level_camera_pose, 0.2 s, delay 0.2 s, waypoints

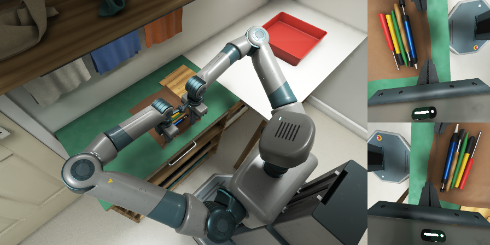R 47 889 551, -2 100 -2, -67 1 75, 2. L -73 889 448, 3 100 2, 67 -1 -74, 2. Base. Camera 903, 0 85 52, 100 0 0
R512722388498600498433501575002 L482722362503600502567499426002 B500500500

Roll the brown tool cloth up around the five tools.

R511723388497600498433499574001 L481723363503600502567500426000 B501500500
